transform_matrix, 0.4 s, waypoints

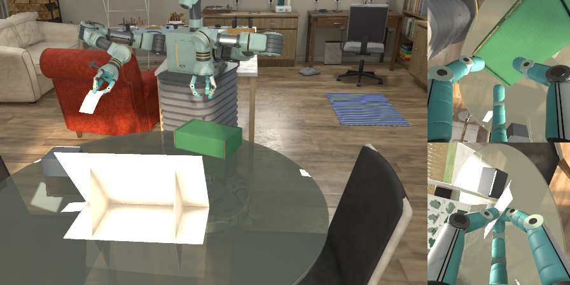R 577 -206 227, 85 0 -53, -53 1 -85, 0, tips 0 -8 146, 5 4 146, -6 4 146. L 387 235 221, -1 1 -100, 31 95 0, 44, tips 0 30 147, 26 -15 147, -26 -15 146. Base. Camera 1877 1053 762, -81 -42 -41, -46 89 -2
right matrix: -0.001 -0.533 0.846 0.577 -1.000 0.007 0.003 -0.206 -0.007 -0.846 -0.533 0.227; gripper: 0.000; thumb: 0.000 -0.008 0.146; index: 0.005 0.004 0.146; middle: -0.006 0.004 0.146
left matrix: -0.952 0.307 -0.009 0.387 0.307 0.952 0.008 0.235 0.011 0.005 -1.000 0.221; gripper: 0.044; thumb: 0.000 0.030 0.147; index: 0.026 -0.015 0.147; middle: -0.026 -0.015 0.146
base: 0.000 0.000 0.000

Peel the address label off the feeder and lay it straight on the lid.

right matrix: -0.001 -0.531 0.848 0.574 -1.000 0.004 0.001 -0.202 -0.004 -0.848 -0.531 0.230; thumb: 0.000 0.001 0.141; index: -0.007 -0.003 0.139; middle: 0.006 -0.003 0.139
left matrix: -0.952 0.307 -0.006 0.384 0.307 0.952 0.003 0.239 0.007 0.001 -1.000 0.221; index: 0.027 -0.016 0.147; middle: -0.026 -0.014 0.146
base: -0.036 0.067 -0.010
